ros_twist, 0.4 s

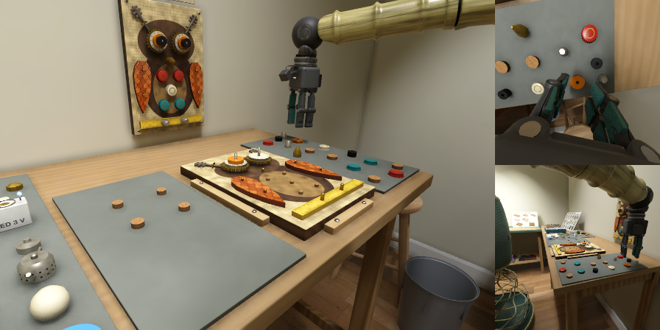R 801 -477 855, 0 0 -100, 91 -41 0, 41. Camera 288 202 1008, 69 -64 -34, -67 -74 3

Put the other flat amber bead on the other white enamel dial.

twist: {linear: {x: 0.002, y: -0.001, z: -0.015}, angular: {x: 0.01, y: 0.00, z: 0.00}}
gripper: {position: 0.041}
